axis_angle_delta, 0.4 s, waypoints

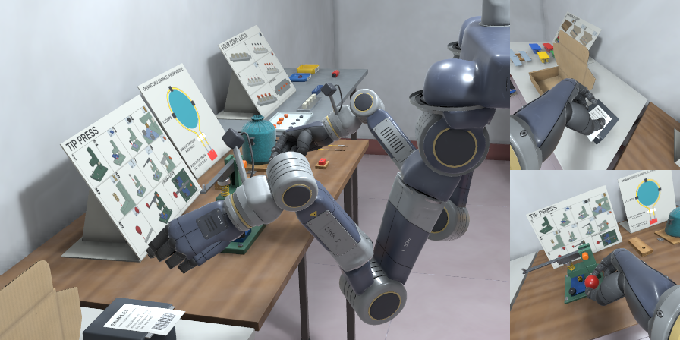R 500 -139 155, 36 69 -63, 88 -47 0, 16, tips 15 24 124, 15 64 125, 7 45 63, -10 42 56, -22 42 51. L 491 412 211, 72 -33 -62, -42 -91 0, 19, tips 15 -23 125, 15 -71 125, 6 -44 74, -10 -40 66, -22 -39 60. Base. Camera -61 1361 714, 36 -87 -33, -93 -36 -6

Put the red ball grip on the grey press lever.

right position: 6.6 14.0 4.4; rotation: 0.33 0.22 0.92 0.3; gripper: 0.1; thumb: 0.1 1.7 -0.4; index: 0.2 -1.5 -0.5; middle: 0.0 0.0 0.0; ring: 0.0 0.0 0.1; little: 0.1 -0.1 0.1
left position: 0.0 0.0 0.0; gripper: 1.9; thumb: 0.0 0.0 0.0; index: 0.0 0.1 0.0; middle: 0.0 0.0 0.0; ring: 0.0 0.0 0.0; little: 0.0 0.0 0.0
base: 0.0 0.0 0.0
